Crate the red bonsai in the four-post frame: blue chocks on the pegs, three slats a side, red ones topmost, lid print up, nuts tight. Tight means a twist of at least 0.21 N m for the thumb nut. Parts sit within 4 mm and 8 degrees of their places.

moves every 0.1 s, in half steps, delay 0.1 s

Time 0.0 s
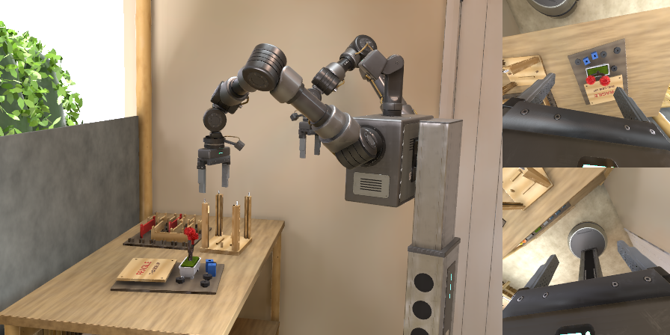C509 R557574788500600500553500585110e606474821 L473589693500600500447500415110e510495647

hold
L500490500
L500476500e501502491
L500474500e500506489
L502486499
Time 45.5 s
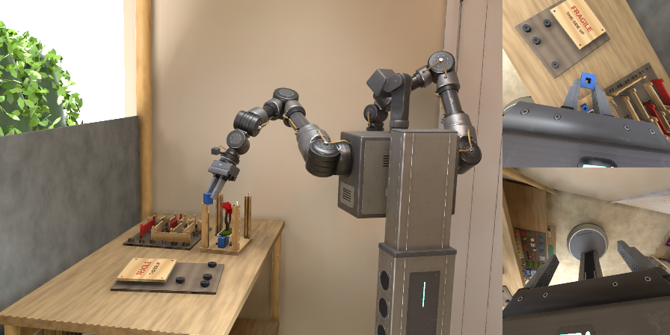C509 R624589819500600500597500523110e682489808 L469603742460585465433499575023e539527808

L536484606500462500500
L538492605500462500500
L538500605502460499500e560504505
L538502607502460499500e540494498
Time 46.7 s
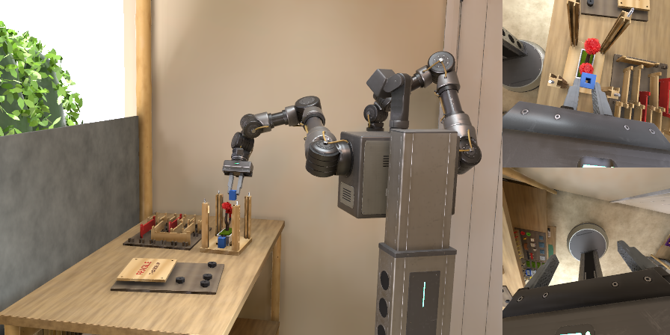C509 R624589819500600500597500523110e682489808 L486614790487584448403499524023e557533813

L499576498
L499576498
L499576498
L499576498
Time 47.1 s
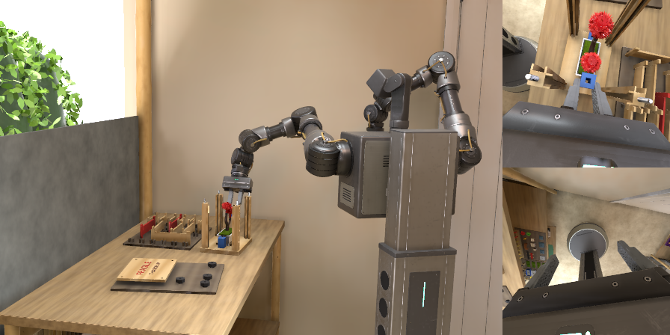C509 R624589819500600500597500523110e682489808 L485631789487585448403499524023e554546817

L499568498
L499556498
L500532500
hold
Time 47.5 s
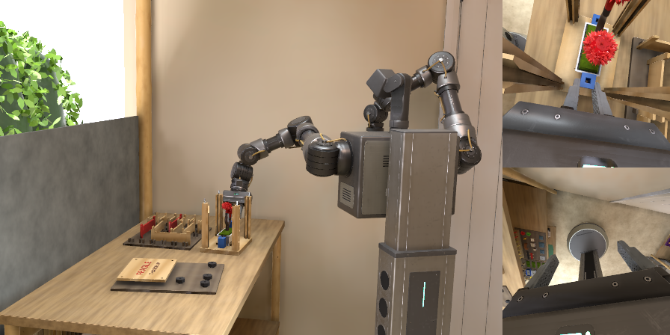C509 R624589819500600500597500523110e682489808 L485643789487585448403499524023e552552818

hold
L502498499
hold
L499504498499500498500
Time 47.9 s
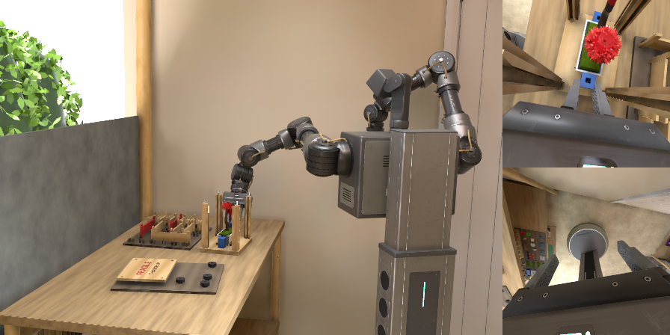C509 R624589819500600500597500523110e682489808 L486643789486585449403499524023e552553818

L498512494
L499520492499500498500
L500524496
L500526500
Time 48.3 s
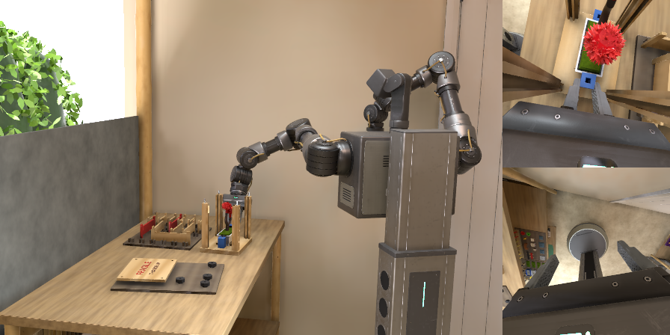C509 R624589819500600500597500523110e682489808 L485646788487584448403500524023e551556818

L500528500
L500524500
L500516500
hold
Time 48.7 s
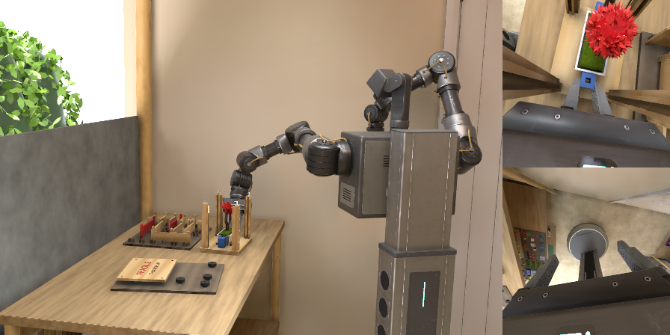C509 R624589819500600500597500523110e682489808 L485649788487584448403500524023e550558819

L502510499
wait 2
L502504499
L502500499502500499511
hold
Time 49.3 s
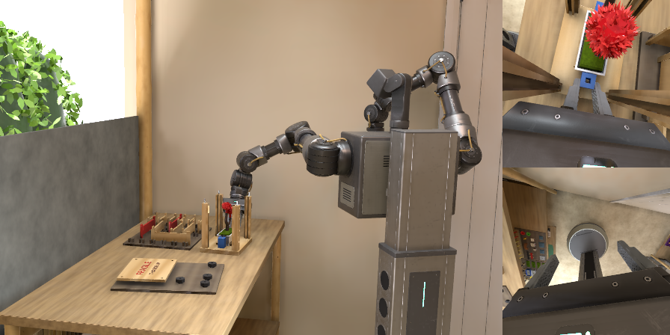C509 R624589819500600500597500523110e682489808 L485649788487584448403500524023e550558819

hold
hold
L501496502
L502478512
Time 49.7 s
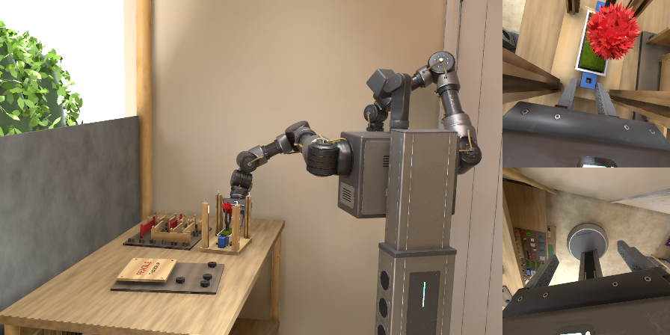C509 R624589819500600500597500523110e682489808 L485649788487585448403500524034e550557819

L505456526
L508440533
L508432531500500500481
L504416522
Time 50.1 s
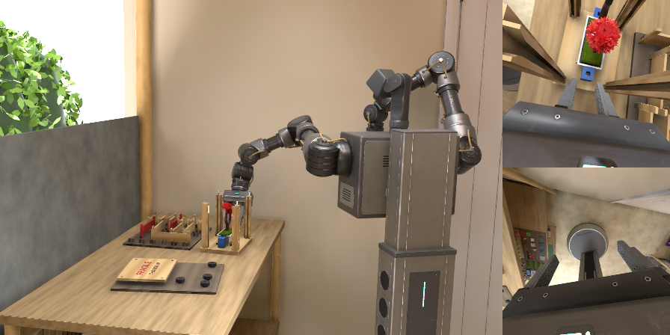C509 R624589819500600500597500523110e682489808 L487640793487585449403500524034e552552818

L502400510
L501390502
L498388501
L487392505506498498500
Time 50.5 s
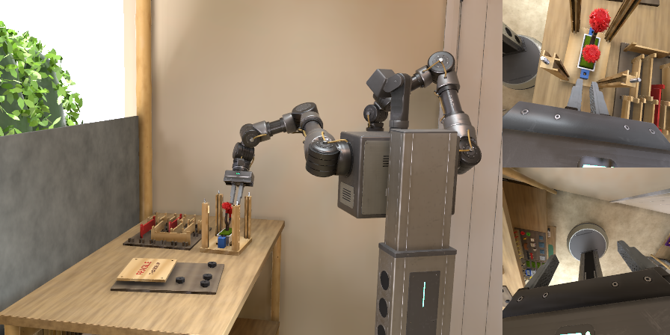C509 R624589819500600500597500523110e682489808 L487620795487585449403500524015e556539815

L473398514511498496500
L450416525521498494500
L431438537531496492500
L419468541537496490500
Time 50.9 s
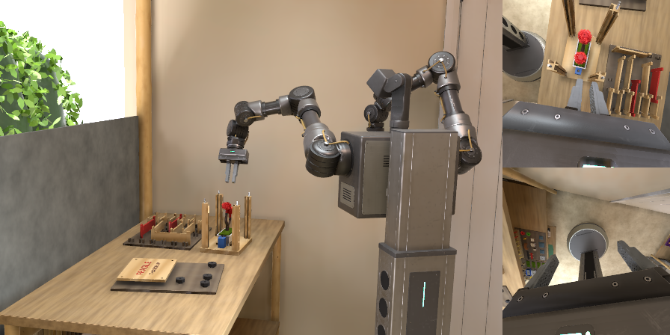C509 R624589819500600500597500523110e682489808 L478599800491592461403500523015e545520806

L416490545538496492500
L417510546540496491500
L420524548538496492500
L426552541536496493500
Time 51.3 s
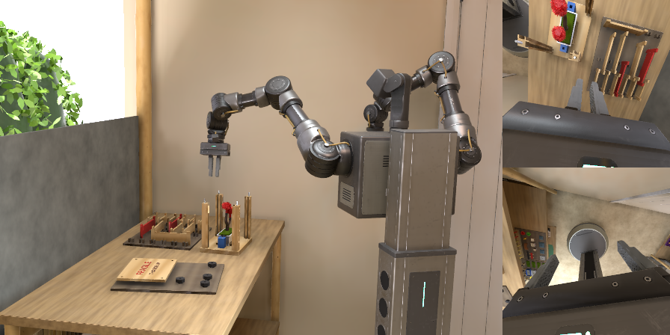C509 R624589819500600500597500523110e682489808 L461599809498599486402501520015e522515794

L438578534528496496500
L461600521519498499500
L483612513
L500616504503500501500
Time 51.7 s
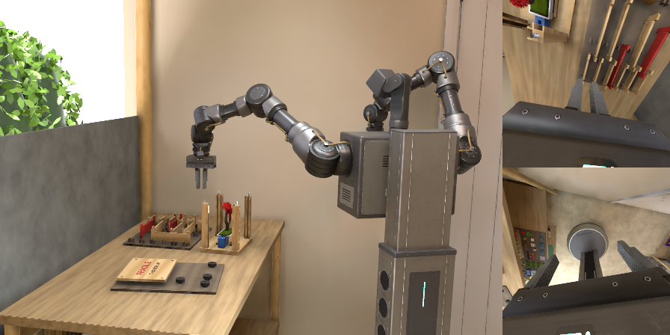C509 R623589819500600500597500523110e682489808 L452617814500600500402501519015e510526793

L503608501
L500586500
L499562498
L499534498
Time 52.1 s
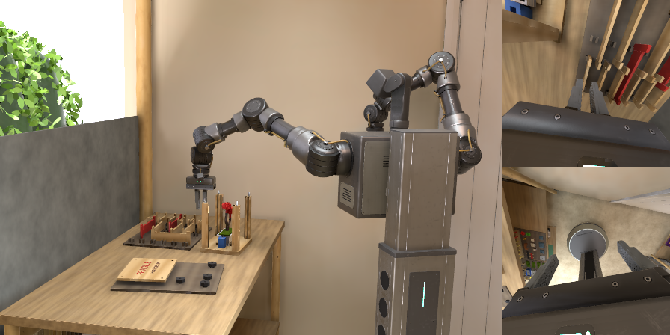C509 R624589819500600500597500523110e682489808 L453634814501600500402501519015e508536797

L502510499
hold
hold
L500500500
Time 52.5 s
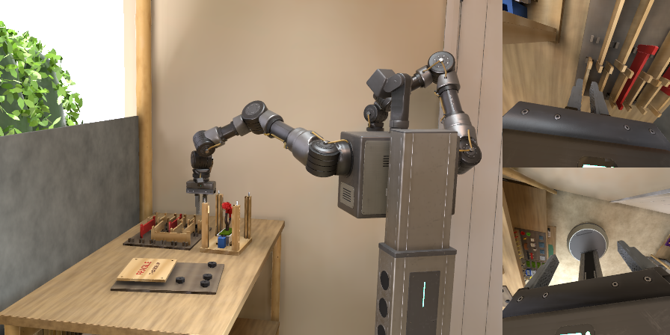C509 R624589819500600500597500523110e682489808 L453637814500600500402500519015e507539798

L500512500
L501532502
L501544502
L500546500
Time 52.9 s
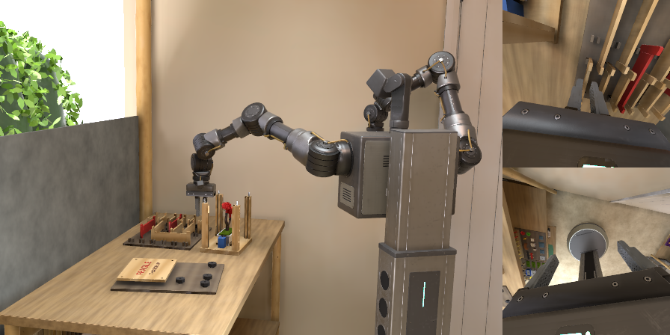C509 R624589819500600500597500523110e682489808 L453642814500600500402500519015e507542798

L499536498
hold
hold
hold
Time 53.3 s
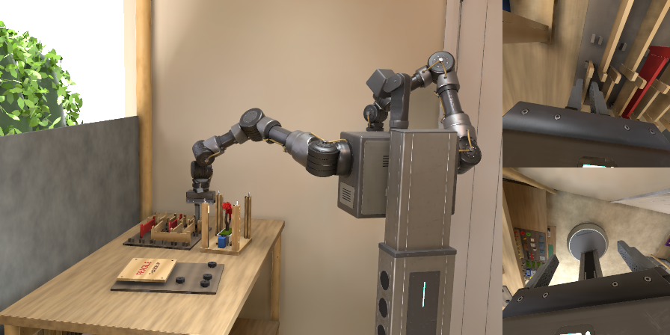C509 R624589819500600500597500523110e682489808 L453647814500600500402500518015e506546799

L501500502502500499485
hold
L500500500
hold
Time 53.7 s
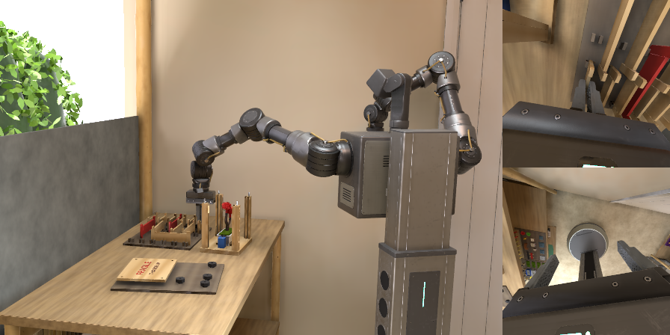C509 R624589819500600500597500523110e682489808 L453647814501600500402501518005e505546799

hold
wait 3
L500470500
L500440500
L502418499
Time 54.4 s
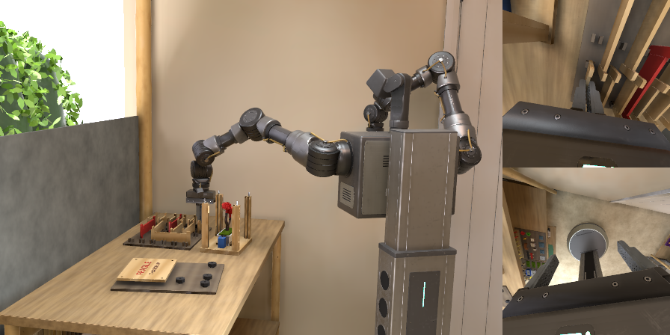C509 R623589819500600500597500523110e682489808 L452643815501600501402501519005e507541798

L505416496500506500500
L514420491500518500500
L520430484498532501500
L525436482498538501500
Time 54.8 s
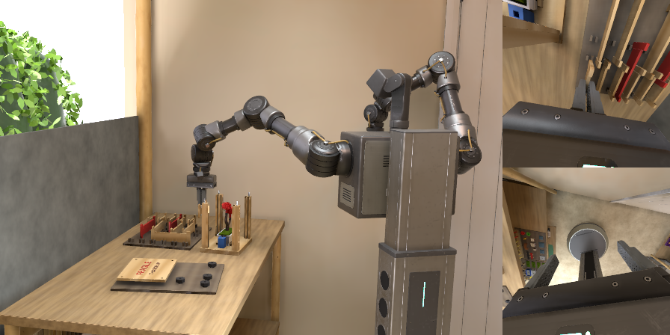C509 R624589819500600500597500523110e682489808 L454627813500600501404500526005e511530797

L527438481500540500500
L527440481500540500500
L526438479500542500500
L527440481499542498500
